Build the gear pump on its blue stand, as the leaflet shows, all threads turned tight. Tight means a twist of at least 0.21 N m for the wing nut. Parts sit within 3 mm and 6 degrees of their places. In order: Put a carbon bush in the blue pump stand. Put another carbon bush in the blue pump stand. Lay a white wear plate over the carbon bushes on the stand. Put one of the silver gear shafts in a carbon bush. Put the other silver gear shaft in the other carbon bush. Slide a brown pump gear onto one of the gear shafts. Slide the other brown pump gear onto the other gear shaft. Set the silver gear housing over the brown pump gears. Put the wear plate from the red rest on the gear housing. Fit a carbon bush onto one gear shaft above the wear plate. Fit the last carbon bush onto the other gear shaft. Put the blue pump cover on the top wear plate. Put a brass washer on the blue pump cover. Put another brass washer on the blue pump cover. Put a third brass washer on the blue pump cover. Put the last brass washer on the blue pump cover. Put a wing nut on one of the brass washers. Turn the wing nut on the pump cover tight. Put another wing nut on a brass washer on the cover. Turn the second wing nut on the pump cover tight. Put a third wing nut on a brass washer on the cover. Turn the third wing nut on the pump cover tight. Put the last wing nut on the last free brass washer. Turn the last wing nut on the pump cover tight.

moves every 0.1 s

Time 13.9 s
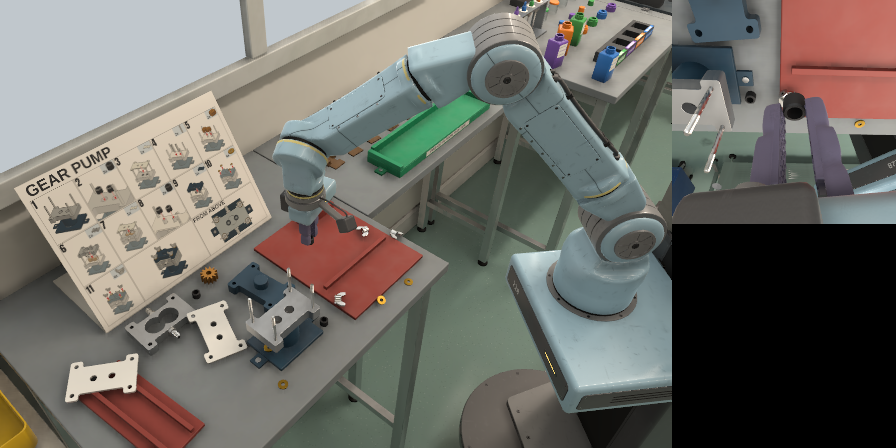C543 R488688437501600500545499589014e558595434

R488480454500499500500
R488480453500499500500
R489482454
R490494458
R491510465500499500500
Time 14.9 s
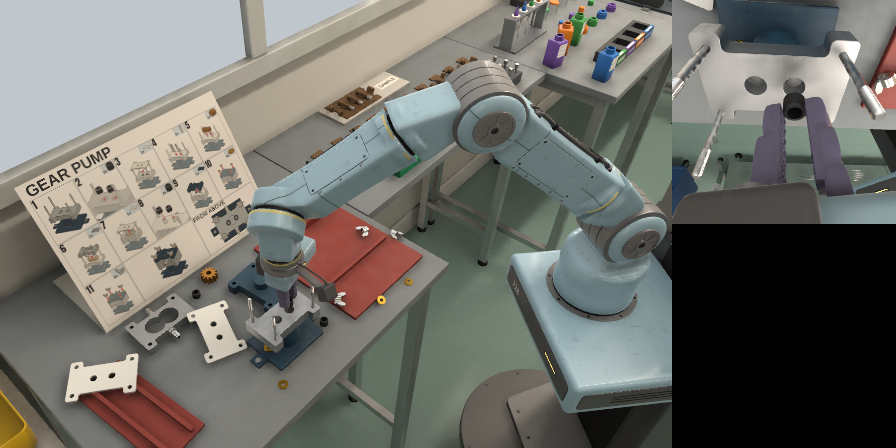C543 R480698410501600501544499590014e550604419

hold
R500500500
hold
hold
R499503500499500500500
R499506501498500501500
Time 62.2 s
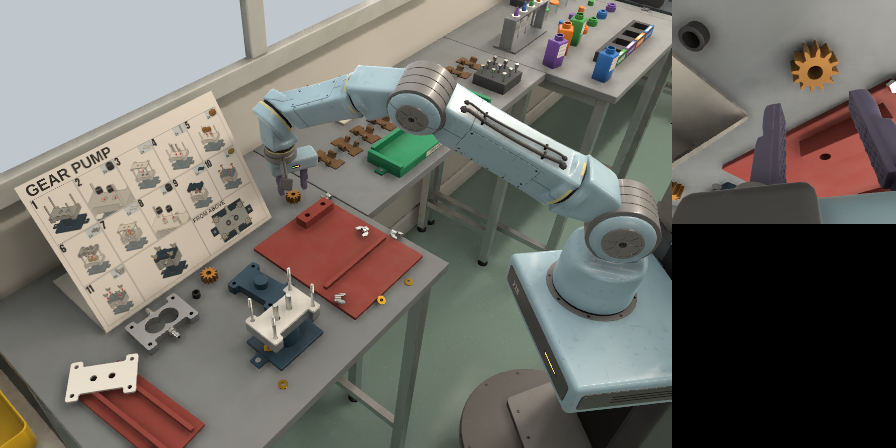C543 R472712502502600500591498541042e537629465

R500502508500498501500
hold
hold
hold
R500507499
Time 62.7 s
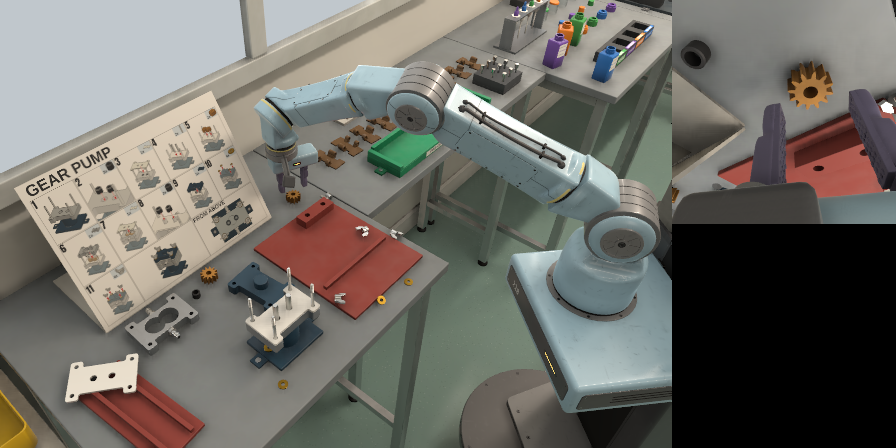C543 R472713504501600500590499543042e537629466

R501514499
R501516500
R500513501
R501509500
R501505500
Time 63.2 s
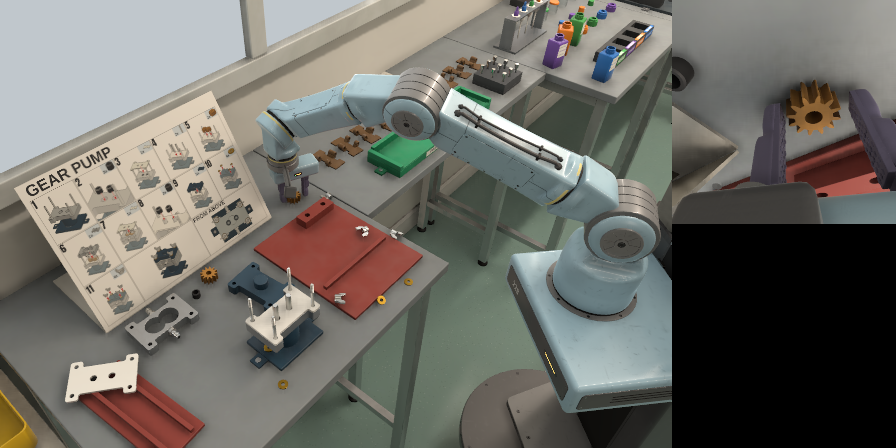C543 R473720504501600500590499543042e536632467

R501502500
hold
R500500500500500500460
R500500500500500500460
R500500500500500500460
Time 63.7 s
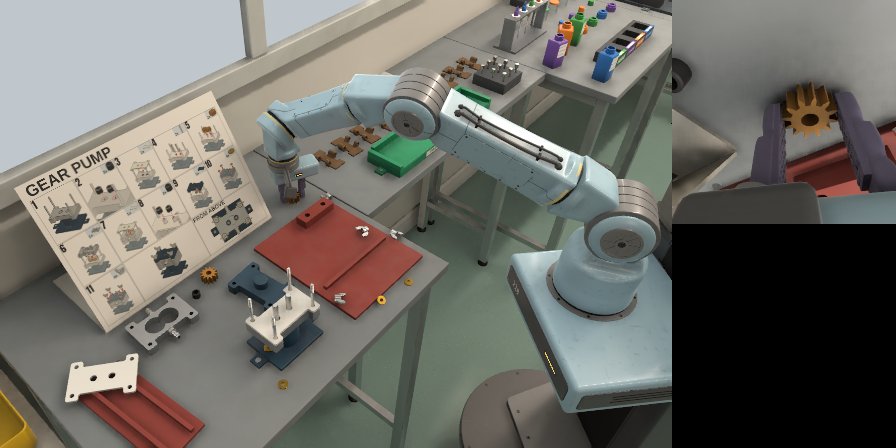C543 R473720504501600500590499543033e536632467

R500500500500500500467
hold
hold
hold
hold
R501490497500501500500
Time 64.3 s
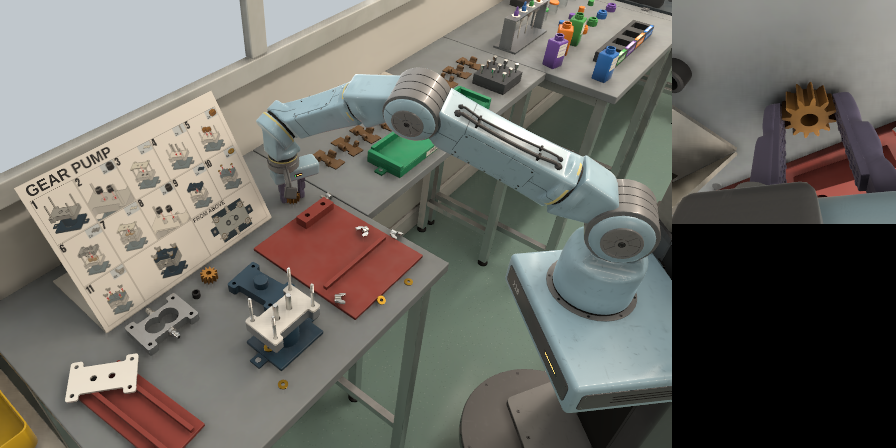C543 R473720504501600500590499543032e536632467

R501480491500503500500
R502475475500507500500
R502476459500511499500
R503477451500514499500
R503479450500514500500
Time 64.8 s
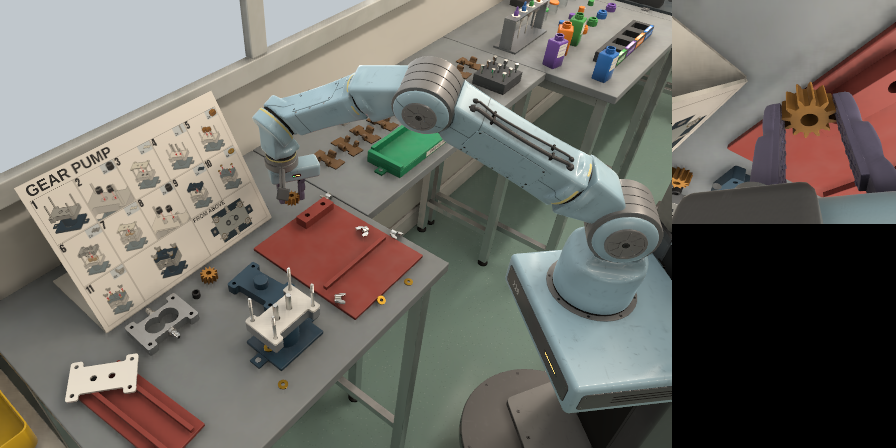C543 R474708488501600500596499528032e538621454

R504480451500514500500
R504479450500514500500
R503479451500513500500
R503479450500514500500
R503480451500514500500
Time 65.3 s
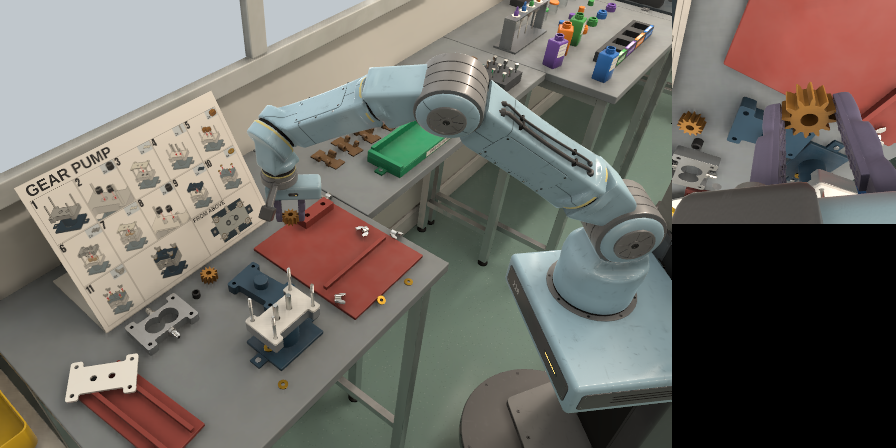C543 R475697461501600500600499501032e544610435

R504480450500514500500
R503480451500514500500
R503479451500514499500
R503479449499513500500
R504481450499513500500
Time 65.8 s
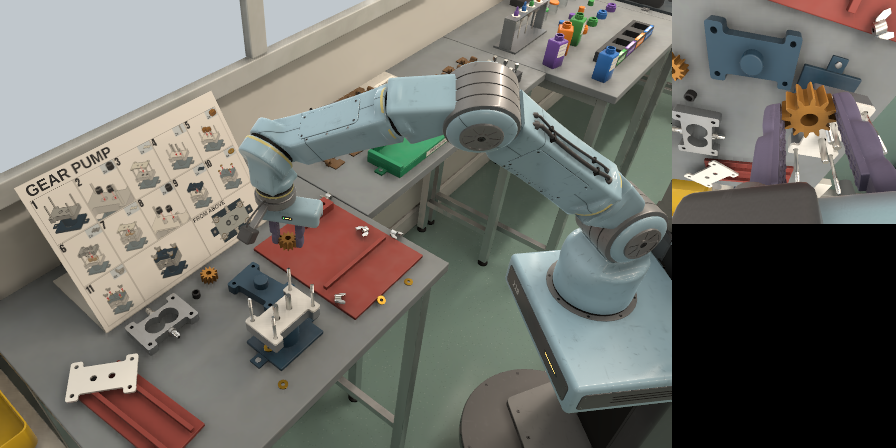C543 R476685434501600500597499475032e550604417

R504486451500514500500
R503493452500514500500
R502505466500509500500
R501515483500504500500
R500513495500502500500
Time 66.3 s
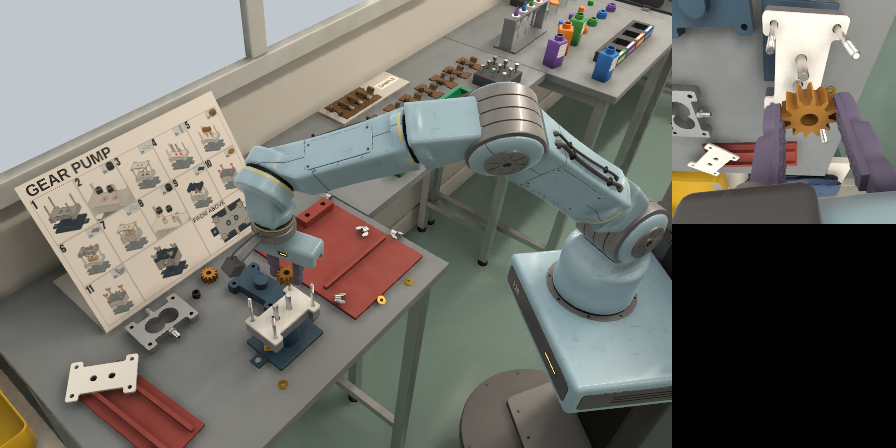C543 R477684413501600501590500457032e553605405

hold
hold
hold
R500506500
R500512501
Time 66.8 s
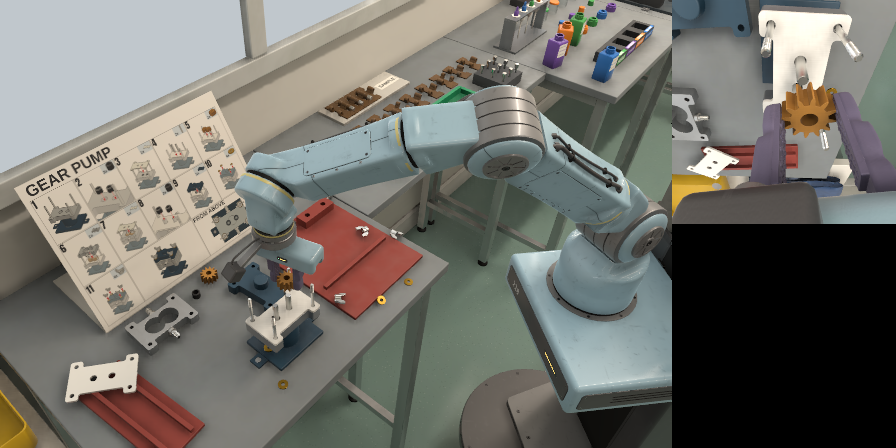C543 R477686413501600501590500456032e553606405

R499514501500500499500
R499512501
R500509500
R500507499500499500500
R500506499
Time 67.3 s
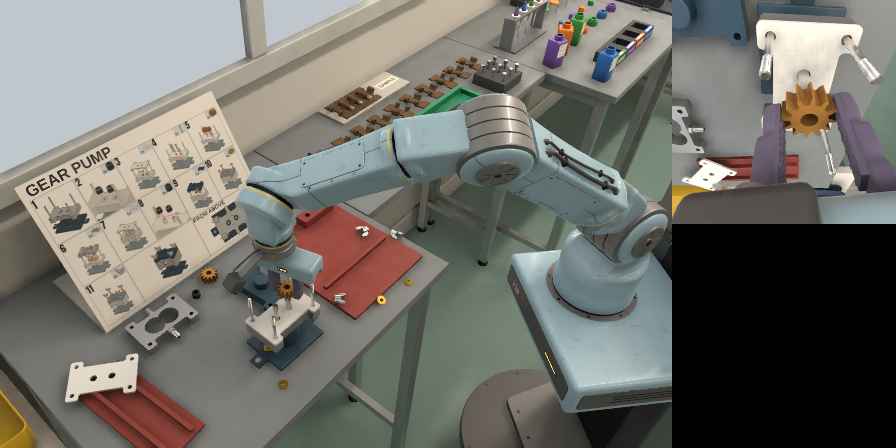C543 R477692413502600501590499456032e551608404

R500507500
R501508500
R500510500
R500510500
R500510500
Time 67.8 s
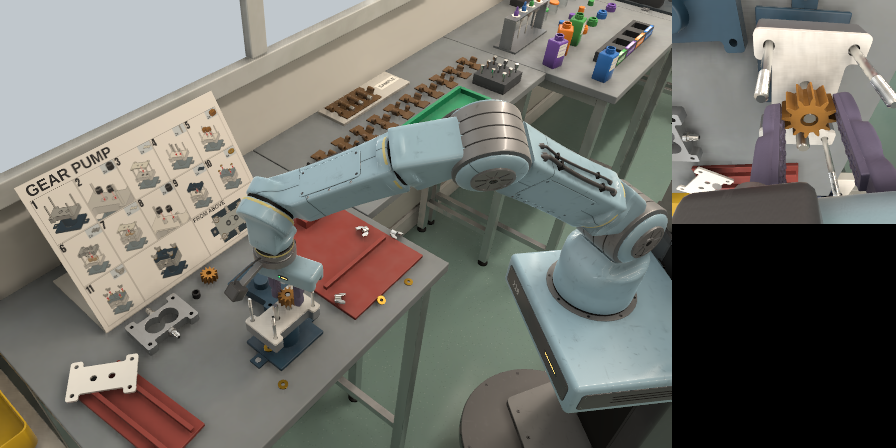C543 R477697413502600501590499457032e550610404

R500509500
R500509500
R500508500
R500508500
R500509500
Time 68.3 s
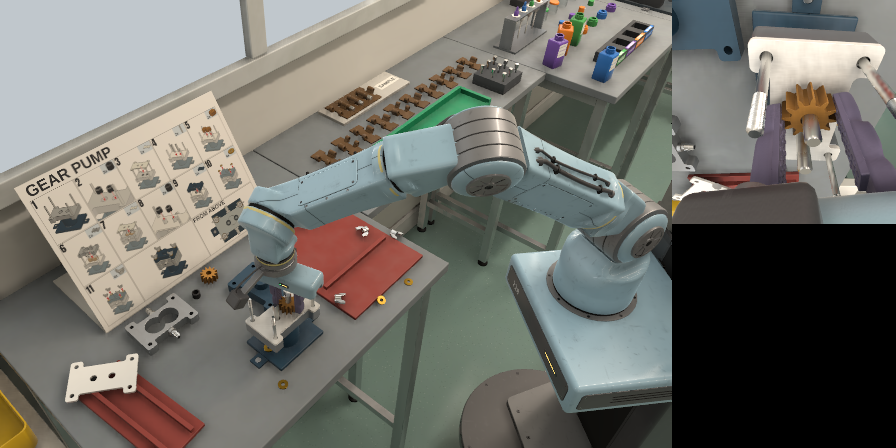C543 R477701413502600500590499457032e548612404

R500511500
R500512500
hold
hold
R500506500
R500501500501500500510
